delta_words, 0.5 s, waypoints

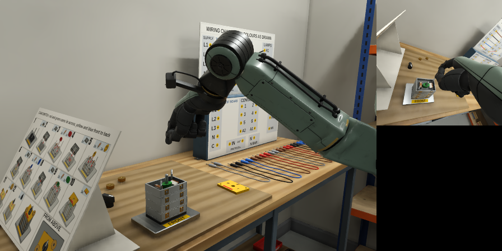R -8 191 684, -13 99 7, -26 -11 96, 0, tips 42 93 113, 37 132 145, 7 48 78, -14 45 71. Base. Camera 399, 0 19 98, 100 -2 0

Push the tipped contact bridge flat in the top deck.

R left 4 down 62 near 34 tipnear 6 cw 16 tipleft 2t500500500i500499499m500500500r500500501 B500500500
